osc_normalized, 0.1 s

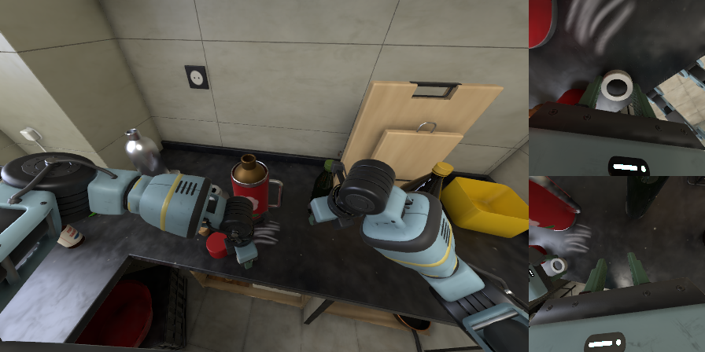R 469 -137 156, 32 9 -94, 27 -96 -1, 38. L 417 74 20, 0 -1 -100, -89 -45 0, 50. Base. Head 3 43. Camera 193 4 566, 73 3 -68, 5 -100 0

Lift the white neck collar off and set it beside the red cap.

[0.000, 0.000, 0.000, 0.000, 0.000, 0.000, 0.30, 0.001, -0.001, -0.004, 0.000, 0.000, 0.000, -0.19, 0.000, 0.000, 0.000, 0.000, 0.000]
